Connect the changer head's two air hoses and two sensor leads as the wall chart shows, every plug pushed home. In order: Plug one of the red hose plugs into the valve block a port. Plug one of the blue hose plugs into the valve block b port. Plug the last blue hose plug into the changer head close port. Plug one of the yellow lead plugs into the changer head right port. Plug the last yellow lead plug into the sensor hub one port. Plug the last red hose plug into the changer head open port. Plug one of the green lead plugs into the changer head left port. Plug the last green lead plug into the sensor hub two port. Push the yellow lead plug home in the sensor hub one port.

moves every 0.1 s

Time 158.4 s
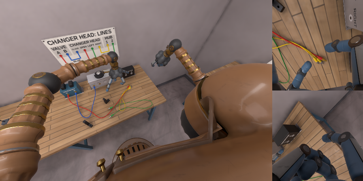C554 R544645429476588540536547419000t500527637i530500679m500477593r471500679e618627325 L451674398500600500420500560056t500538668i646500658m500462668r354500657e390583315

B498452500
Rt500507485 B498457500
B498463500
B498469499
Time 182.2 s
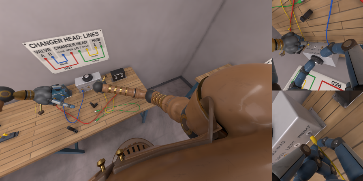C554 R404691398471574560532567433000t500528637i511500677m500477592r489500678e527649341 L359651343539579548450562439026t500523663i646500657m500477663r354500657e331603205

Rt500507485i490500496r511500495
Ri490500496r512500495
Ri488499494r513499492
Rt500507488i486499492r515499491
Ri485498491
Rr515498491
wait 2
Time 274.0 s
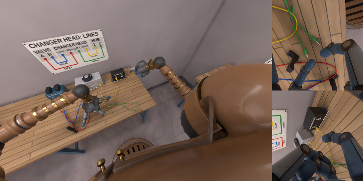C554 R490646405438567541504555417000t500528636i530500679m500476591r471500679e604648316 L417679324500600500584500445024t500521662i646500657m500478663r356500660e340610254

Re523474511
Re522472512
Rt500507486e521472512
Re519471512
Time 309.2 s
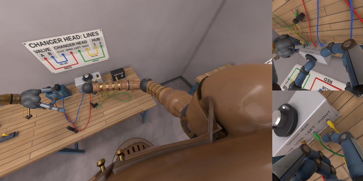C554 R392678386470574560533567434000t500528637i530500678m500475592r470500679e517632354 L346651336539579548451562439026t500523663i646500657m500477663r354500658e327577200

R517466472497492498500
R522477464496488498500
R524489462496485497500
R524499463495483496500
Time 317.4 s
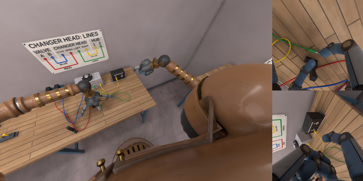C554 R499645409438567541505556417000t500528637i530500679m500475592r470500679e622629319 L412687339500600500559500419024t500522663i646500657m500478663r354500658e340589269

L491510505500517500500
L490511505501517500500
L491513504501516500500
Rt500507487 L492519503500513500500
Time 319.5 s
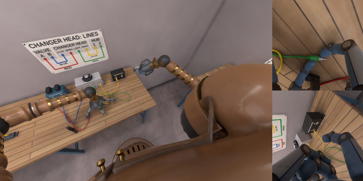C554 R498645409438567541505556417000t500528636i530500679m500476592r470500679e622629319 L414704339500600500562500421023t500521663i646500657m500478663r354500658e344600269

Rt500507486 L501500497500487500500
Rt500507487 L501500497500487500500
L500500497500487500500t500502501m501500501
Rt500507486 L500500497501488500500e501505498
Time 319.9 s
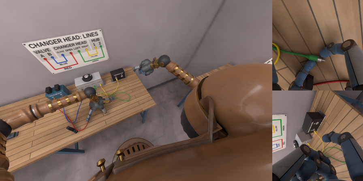C554 R498645409438567541505556417000t500528637i530500679m500476592r470500679e622629319 L414704338500600500576500435024t500522663i646500657m501478663r354500658e344603267

Rt500506485 L500500498501493500500m500500501
L500500498500497500500
hold
hold
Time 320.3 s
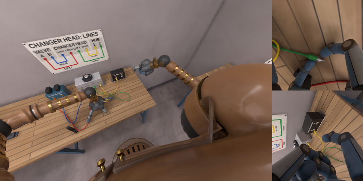C554 R498645409438567541505556417000t500527636i530500679m500475592r470500679e622629319 L414704338500600500579500439025t500523663i646500657m501478663r354500658e344604267

Lm499500500
Rt500507486 Lt500497500m499503500
Lt500495500m499506500
Lt500495500
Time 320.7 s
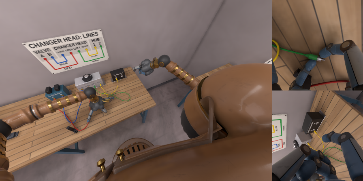C554 R498645409438567541505556417000t500528636i530500679m500475592r470500679e622629319 L414704338500600500579500439017t500519663i646500657m500482663r354500658e344604267

Lt500495500m500505500
Lt500495500m500501500
Lt500494495i497500503m500510493r503500502
L500499499t500488490i495500505m500520485r507500506
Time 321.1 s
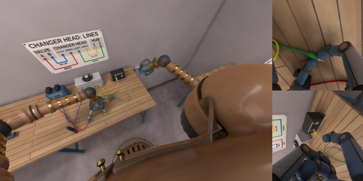C554 R498645409438567541505556417000t500528636i530500679m500475591r470500679e622629319 L414704338500600500579500439009t500514662i645500658m500486662r355500658e344604267

L503488499t500484486i492500506m500527477r508500506
L506475499500501500500i492500506m500524479r508500506
Rt500507486 L508463500500504500500i492500506r508500506e497481507
Rt500507487 L510455502500507500500i492500505m500523480r508500505e496473510
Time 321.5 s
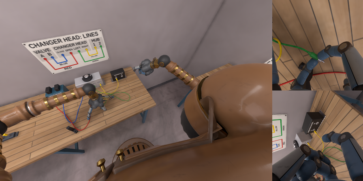C554 R499645408438567541505556417000t500528637i530500679m500476592r470500679e622629319 L417691338500600500577500436006t500513661i635500666m500487661r365500666e343599269

L510456503500511500500i492500505r508500505e499473513
Rt500507486 L510461505500515500500i492500505r508500505e502476514
Rt500506485 L510470507500518501500i492500505r508500505e505480516
L509478508501518502500i492500505r508500504e506482516
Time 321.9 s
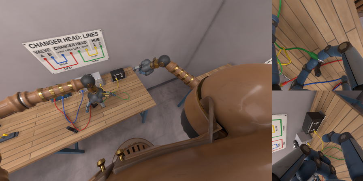C554 R498645409438567541505556417000t500528636i530500679m500475591r470500679e622629319 L422676342498600501559502419006t500513661i625500672m500487661r375500672e343588275

L508485509503517503500i491500504r508500504e507485515
L507490510504517503500i492500504r507500504e508488514
L507494511504516504500
Rt500507486 L507496511505516504500
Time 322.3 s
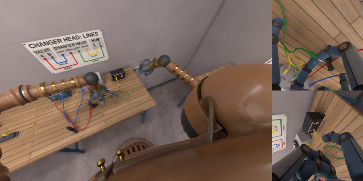C554 R498645408438567541505556417000t500527636i530500679m500475592r470500679e622629319 L425672347494600507536509407006t500513661i616500677m500487661r383500677e346582281

L508497511505517503500
L507498511506516503500
L506498511506516503500e504491507
L507497511506517503500
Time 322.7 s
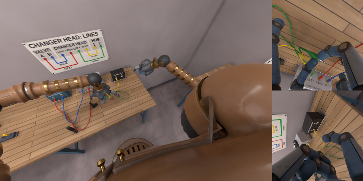C554 R498645408438567541505556417000t500528636i530500679m500475592r470500679e622629319 L428671353492598518510518402006t500513661i616500677m500487661r384500677e349578284

L507497511507516502500
L507498511507516501500
L507497511507516501500
L507497511507516501500
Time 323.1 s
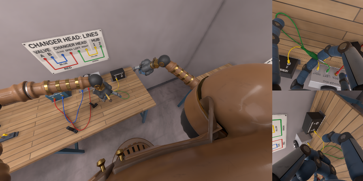C554 R498645408438567541505556417000t500528636i530500679m500476592r470500679e622629319 L432670359495596529485528405006t500513661i616500677m500487661r384500677e349577285

Rt500507486 L507497511507517500500e499495499
Rt500507487 L507497511507517500500
L507498511507516499500
Rt500507486 L506498511507516498500
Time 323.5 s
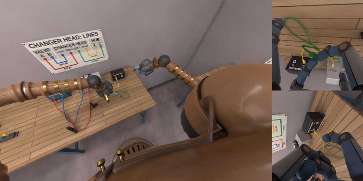C554 R498645408438567541505556417000t500528637i530500679m500476592r470500679e621629319 L435670365504592538461537415006t500513661i616500677m501487661r384500677e348575284

Rt500506485 L506497512507516498500
L507497512507516498500
L507497511506517497500e496497495
L506497511506517497500e496497495
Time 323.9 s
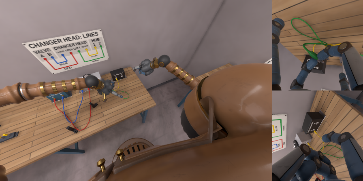C554 R498645408438567541505556417000t500527636i530500679m500475592r470500679e622629319 L439669371518588544443546432006t500513661i616500677m501488661r384500677e347575282

L506498512506516497500e496496496
Rt500507486 L507498512506516496500
L507497512506517495500
R498499497 L506497511505517495500
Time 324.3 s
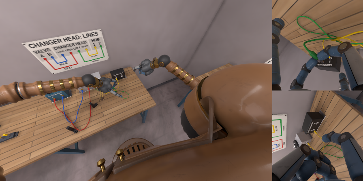C554 R498645408438567541505556417000t500528636i530500679m500475592r470500679e622629319 L443668377534583545430554453006t500513661i616500677m502488661r384500677e346573281

R492500490500500502500 L506497511505516495500
R485502483499501504500 L507497512505516494500t500486489m497523480r501500500
R480504477498501505500 L506497512504515494500
R477504473498500505500 L505497512503514495500
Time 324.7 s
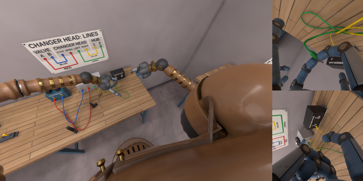C554 R491647400434564540501554416000t500528636i530500679m500475591r470500679e619634316 L446667383551577540426562474005t500513661i616500677m502488661r385500677e347571283

R474505469498500506500 L506498510503513495500e502539497
R471506466498501507500 L505498508503513495500e503547495
R470506465498501507500t500507486 L504499506502511496500e505538497
R471506466498500507500t500507487 L503498505502508497500
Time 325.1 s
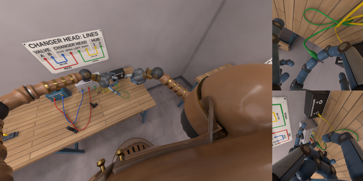C554 R479649386428558539494551414000t500528637i530500679m500476592r470500679e613645308 L449666387562572532427568489006t500513661i616500677m502488661r385500677e348586282

R474505470498500506500e482522484 L503499503501504498500
R478505474498500505500t500507486e483519486 L501499500
R482504478498500504500t500506485e487514489
R487502483498500503500e490510492
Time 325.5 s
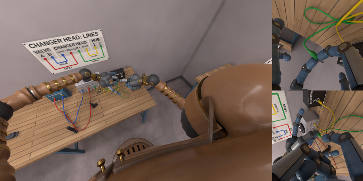C554 R469651376424553538490548413000t500528636i530500679m500475591r470500679e606654301 L450666388563571531428568491006t500513661i616500677m502488661r385500677e349590282

R492501490499500502500
Lm496523480
hold
Rt500507486
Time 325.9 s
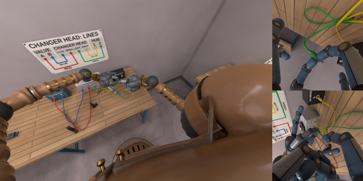C554 R468652375424553538489547413000t500527636i530500679m500475592r470500679e604655299 L450666388563571531428568491006t500513661i616500677m502488661r385500677e349590282

hold
R500499498
hold
R501500498 L501499499
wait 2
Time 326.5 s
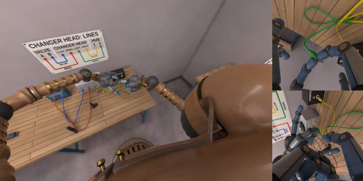C554 R468652374424553538489547413000t500528636i530500679m500475591r470500679e605655299 L450666388563571531428568491006t500513661i616500677m502488661r385500677e349590282

L500498498
hold
Rt500507486
Rt500507487 Lt501486488m495523479
hold
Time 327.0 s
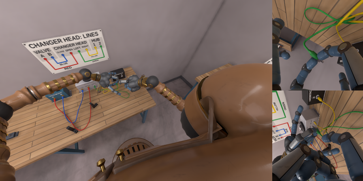C554 R468652374424553538490547413000t500528637i530500679m500476592r470500679e605655299 L450666388563571531428568491006t500513661i616500677m501488661r385500677e349590282

Rt500507486
Rt500506485
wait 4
Rt500507486
hold
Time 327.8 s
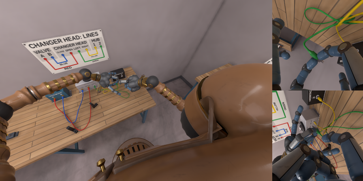C554 R468652374424553538490547413000t500528636i530500679m500475592r470500679e605655299 L450666388563571531428568491006t500513661i616500677m501488661r385500677e349590282

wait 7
Rt500507486
Rt500507487
hold
Rt500507486
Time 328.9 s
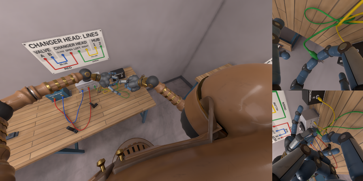C554 R468652374424553538490547413000t500528637i530500679m500475592r470500679e605655299 L450666388563571531428568491006t500513661i616500677m501488661r385500677e349590282

Rt500506485
hold
hold
hold
hold
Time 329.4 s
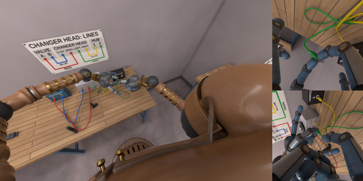C554 R468652374424553538490547413000t500527636i530500679m500475592r470500679e605655299 L450666388563571531428568491006t500513661i616500677m500488661r385500677e349590282

Rt500507486
hold
hold
hold
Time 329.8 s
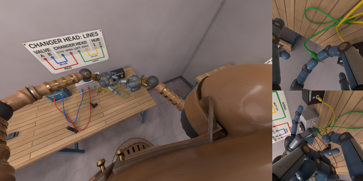C554 R468652374424553538490547413000t500528636i530500679m500475592r470500679e605655299 L450666388563571531428568491006t500513661i616500677m500488661r385500677e349590282

hold
hold
Lt501488490i499500500m496520483r501500500
Lt501491493i496500501m495515488r503500501
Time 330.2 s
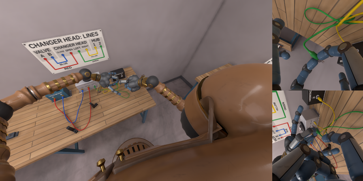C554 R468652374424553538490547413000t500528636i530500679m500475592r470500679e605655299 L450666388563571531428568491006t500513661i615500677m500488661r386500677e349590282

Lt501494496m495510493r503500502
Rt500507486 Lt501494496i499500500r501500501
Rt500507487 Lt501494496i502500500m498510493r499500500
Lt501494495
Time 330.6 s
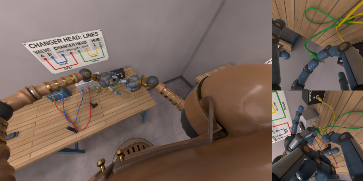C554 R468652374424553538490547413000t500528637i530500679m500476592r470500679e605655299 L450666388563571531428568491006t500513662i614500678m497488661r387500678e349590282

Rt500507486
R498500499501500500500t500506485 Lt501494495i501500499m500510493r498500499
R492505501503502501500e498501502
R486512503506505503500e498502500
R480518505508507504500e494506496
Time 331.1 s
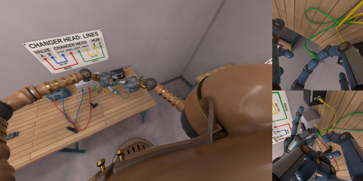C554 R465655376424549543486551415000t500527636i530500679m500475591r470500679e604656299 L450666388563571531428568491006t500513662i615500677m497488661r385500677e349590282

R476520506510507504500e487510496
R475519507509506504500t500507486e485508502
R477516508506504503500e485506508 Lm501510493
R482511509503502502500e485506509
